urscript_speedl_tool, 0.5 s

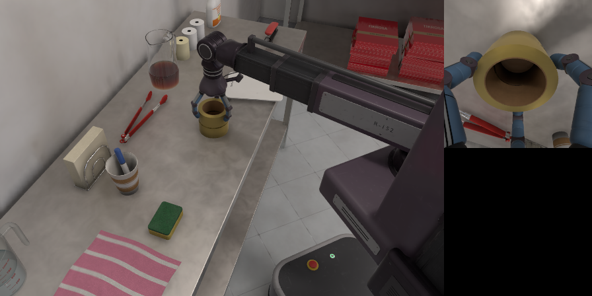R -29 812 945, 0 100 0, -19 0 -98, 96, tips 0 -58 147, 47 27 146, -48 27 147. Camera 1693, 0 73 69, 100 0 0

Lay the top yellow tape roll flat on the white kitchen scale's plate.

speedl(in_tool([0.000, 0.000, -0.027, 0.00, 0.00, 0.00]), a=5)
rq_move(110)
set_thumb([0.000, 0.000, 0.000])
set_index([0.000, 0.000, 0.000])
set_middle([0.000, 0.000, 0.000])
